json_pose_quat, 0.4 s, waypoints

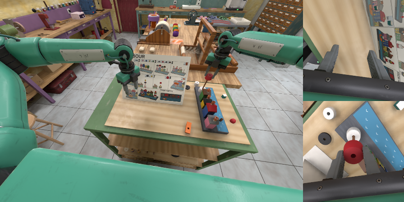R 714 -282 172, 1 0 -100, -50 -87 -1, 35. L 523 174 169, 0 0 -100, 87 -50 1, 57. Base. Camera 133 11 554, 64 9 -76, 14 -99 0
{"right": {"position": [0.714, -0.282, 0.172], "rotation": [0.002, -0.966, 0.258, -0.007], "gripper": 0.035}, "left": {"position": [0.523, 0.174, 0.169], "rotation": [0.002, 0.865, 0.502, 0.001], "gripper": 0.057}, "base": [0.000, 0.000, 0.000]}

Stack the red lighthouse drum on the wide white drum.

{"right": {"position": [0.714, -0.282, 0.132], "rotation": [0.001, -0.966, 0.258, -0.008], "gripper": 0.000}, "base": [0.000, 0.000, 0.001]}
